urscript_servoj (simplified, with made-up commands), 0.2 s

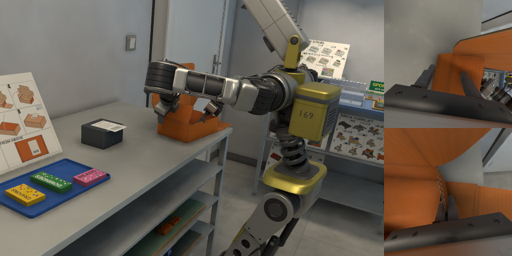R joints 81 56 -99 111 -124 53 -131, 499 -195 20, 49 18 -85, 32 -95 -2, 2. L joints 103 48 -115 113 -103 32 -100, 495 88 107, 44 -52 -73, -2 -82 57, 63. Torso joints 427. Base. Camera -392 1252 540, 52 -80 -31, -82 -57 10
right: servoj([1.4160, 0.9747, -1.7351, 1.9428, -2.1658, 0.9165, -2.2878])
right: rq_move(250)
left: servoj([1.8059, 0.8342, -2.0022, 1.9654, -1.8005, 0.5568, -1.7428])
left: rq_move(109)
set_torso([0.427])
set_base([0.000, 0.000, 0.0000])

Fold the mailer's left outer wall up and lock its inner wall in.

right: servoj([1.3964, 0.9699, -1.7479, 1.9419, -2.2152, 0.9118, -2.2665])
right: rq_move(255)
left: servoj([1.7642, 0.7534, -1.9796, 1.9650, -1.9832, 0.5867, -1.5469])
left: rq_move(118)
set_base([0.000, 0.000, -0.0002])
